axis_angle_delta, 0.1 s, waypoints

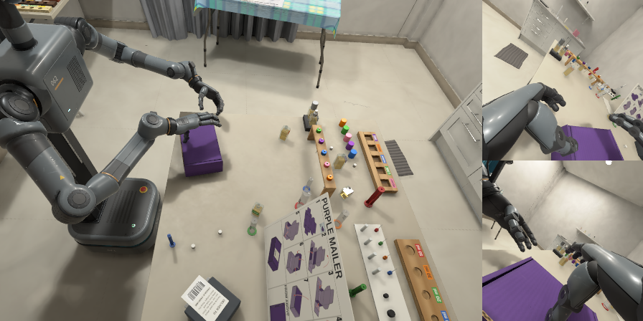R 552 14 111, 45 22 -87, 78 37 50, 96, tips 17 -32 111, 31 124 112, 6 125 113, -20 125 109. L 576 161 101, 13 -95 -28, -92 -23 32, 66, tips 17 -5 123, 27 -88 125, 6 -88 124, -16 -89 121. Base. Camera 685 -748 941, 3 60 -80, 100 3 6

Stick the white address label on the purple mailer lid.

right position: 0.0 -0.3 2.5; rotation: 0.77 -0.63 -0.10 0.6; gripper: 9.5; thumb: 0.0 0.0 0.1; index: 0.0 -0.1 0.1; middle: 0.0 -0.1 0.1; ring: 0.0 -0.1 0.1
left position: 0.0 -0.1 0.0; gripper: 6.7; thumb: 0.0 0.0 0.0; index: 0.0 0.0 0.0; middle: 0.0 0.0 0.0; ring: 0.0 0.1 0.0
base: 0.0 0.0 0.0
